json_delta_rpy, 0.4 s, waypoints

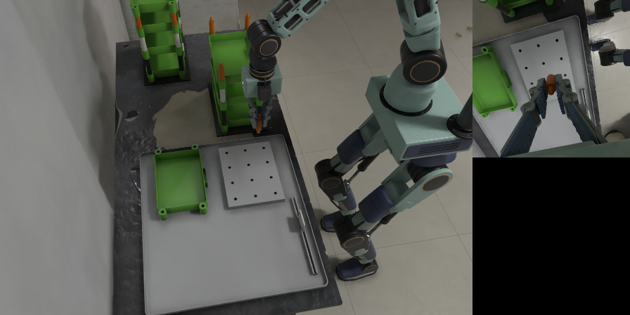R 467 4 230, 0 -1 -100, -100 -1 0, 15. Base. Camera 653 800 1128, -9 -60 -80, -99 16 -1

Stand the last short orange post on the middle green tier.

{"arm": {"position": {"x": -26.9, "y": -117.3, "z": 77.7}, "rotation": {"roll": 0.1, "pitch": 0.5, "yaw": -0.5}, "grip": 0.00}}
